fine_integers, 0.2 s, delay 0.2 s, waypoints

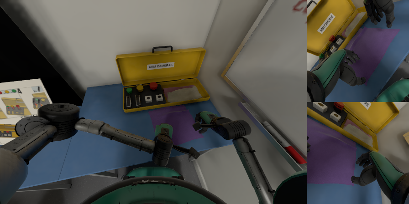R 357 -240 815, 0 0 -100, 100 -5 0, 46, tips 15 17 125, 21 78 125, 4 77 125, -13 78 122, -27 80 109. L 301 -64 792, 2 0 -100, -98 21 -2, 64, tips 14 -7 124, 22 -86 125, 4 -85 126, -12 -84 122, -28 -88 110. Base. Head 0 46. Camera 123 0 1314, 62 0 -79, 0 -100 0
35688,-24039,81470,-22749,-21597,33,4572,1505,1665,12474,2084,7751,12538,404,7723,12523,-1262,7830,12154,-2739,7956,10927,30100,-6368,79198,-19631,24340,-172,6366,1419,-696,12420,2198,-8597,12544,366,-8526,12564,-1238,-8422,12174,-2821,-8790,10950,0,0,0,4,8018

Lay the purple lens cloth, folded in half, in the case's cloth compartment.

35858,-24040,81901,-22745,-21599,27,4663,1495,1674,12469,2084,7619,12535,400,7696,12525,-1265,7812,12151,-2735,7992,10927,30374,-6267,79061,-20386,23695,-20,6270,1516,-809,12429,2099,-8588,12560,383,-8607,12563,-1273,-8573,12140,-2821,-8803,10949,-20,33,-4,46,7950
